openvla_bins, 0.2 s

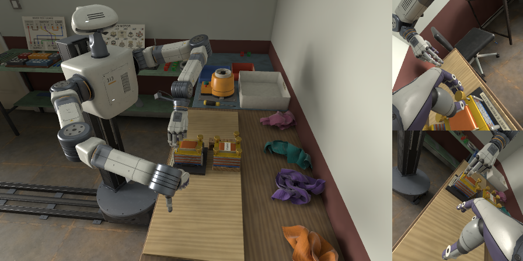R -78 215 814, 2 79 61, 11 -61 78, 96, tips 15 -10 123, 24 103 125, 6 105 125, -10 40 66, -21 39 60. L -84 51 1006, 4 81 59, 19 -58 79, 18, tips 14 -29 124, 24 -61 125, 6 -62 125, -10 -43 56, -22 -42 51. Base. Camera 807, -2 -79 -61

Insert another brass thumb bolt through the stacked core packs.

128 128 128 128 128 128 255 128 128 128 128 128 128 128 128 128 128 128 128 128 128 128 128 131 131 128 128 128 9 128 128 128 128 128 128 128 128 128 128 128 128 128 128 128 128 128 128
